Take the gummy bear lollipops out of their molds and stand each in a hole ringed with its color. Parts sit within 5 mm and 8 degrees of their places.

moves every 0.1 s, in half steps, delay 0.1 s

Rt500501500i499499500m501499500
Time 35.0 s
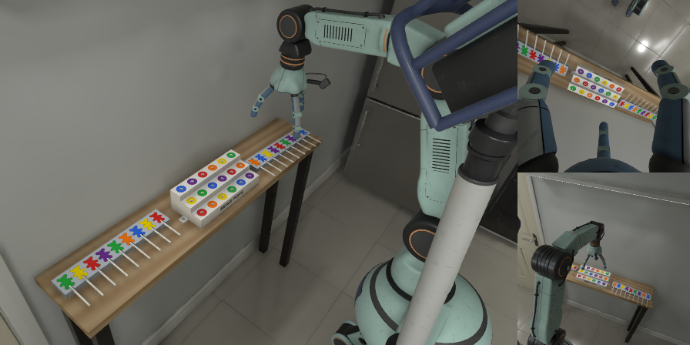C540 R525634473500600500437500422142t500418647i571541647m429541647e590567416

Rt500502500i495497501m505497501
Rt500521506i480489506m520489506
Rt500529507i480489505m520489505
Rt500529506i480489504m520489504
Rt500529501i480488501m520488501
Rt500525499i480488500m520488500
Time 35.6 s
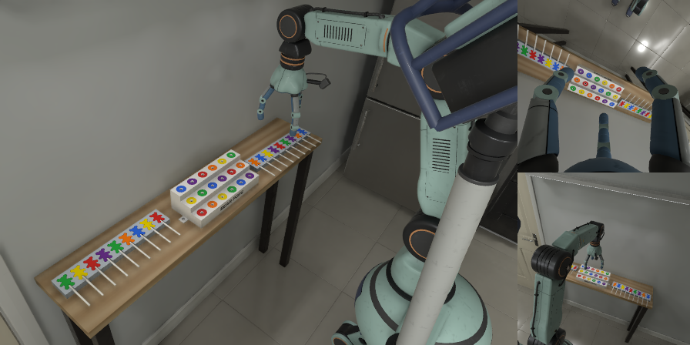C540 R525634473500600500437500422098t500446654i550529652m450529652e590567416

Rt500520497i480489498m520489498
Rt500515495i481489496m519489496
Rt500513494i481489494m516491495
Ri482489493m511493496
Ri483490492
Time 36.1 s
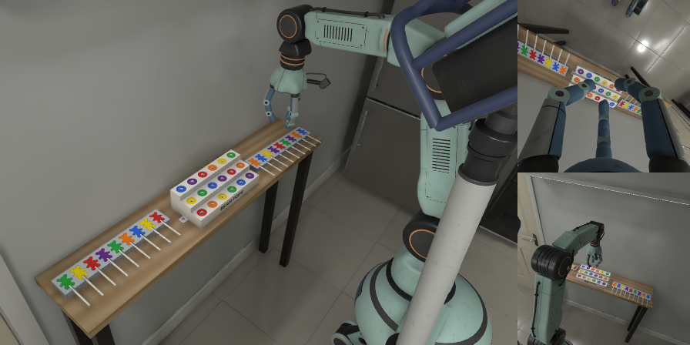C540 R525634473500600500437500422026t500480648i518510648m481511648e590567416

Ri483490490
Ri484491490
Ri489494492 B501497500
B503491500
Ri498499498 B505483500
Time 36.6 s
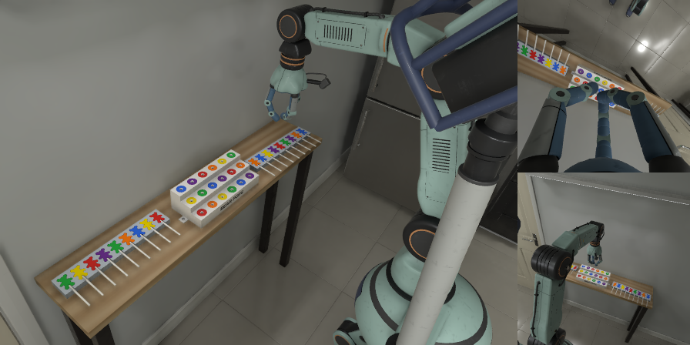C540 R525634473500600500437500422011t500482647i496498636m484509647e590567417

B507476500
B508472499
B508471499
B508474500
B506481500
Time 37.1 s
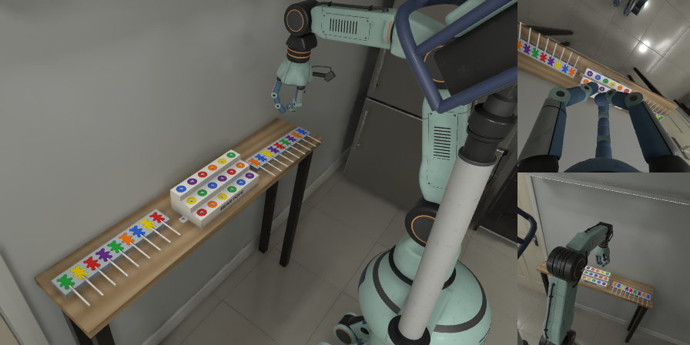C540 R530634486500600500437500422012t500482647i494497634m484509647e596567429

B503489500
hold
hold
hold
hold
